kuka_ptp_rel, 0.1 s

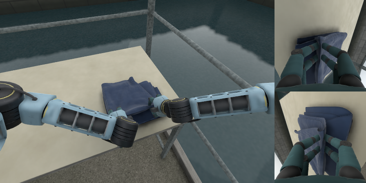R joints 90 51 -119 126 -156 54 87, 488 -124 77, 65 20 -73, -70 -21 -68, 3, tips 18 -5 130, 19 14 130, -19 16 129, -19 -5 131. L joints 83 18 -112 119 -144 97 125, 435 54 78, 65 20 -73, 70 21 68, 3, tips 18 10 131, 19 -9 130, -19 -10 130, -19 8 131. Torso joints 693. Base. Head -6 49. Camera 132 -9 590, 65 -7 -75, -10 -100 0

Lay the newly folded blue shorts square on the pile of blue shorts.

R: GRIP(0.0)
L: PTP_REL {A1 0.02, A2 -0.04, A3 -0.06, A4 0.07, A5 0.02, A6 0.05, A7 0.10}
L: GRIP(0.0)
